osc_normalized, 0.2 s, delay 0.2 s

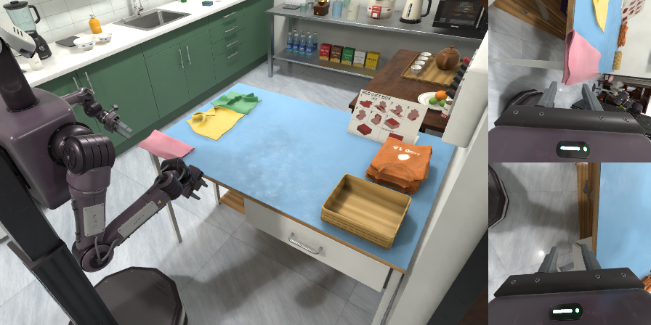R 398 -235 858, 46 0 -89, 89 0 46, 46. L 512 355 851, 23 -80 -56, 0 -57 82, 49. Base. Camera -207 -957 1739, 60 49 -63, 59 -80 -6

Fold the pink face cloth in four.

[0.000, 0.000, 0.000, 0.000, 0.000, 0.000, 0.16, 0.016, 0.012, -0.022, -0.064, -0.037, 0.138, 0.10, 0.000, 0.000, 0.000]
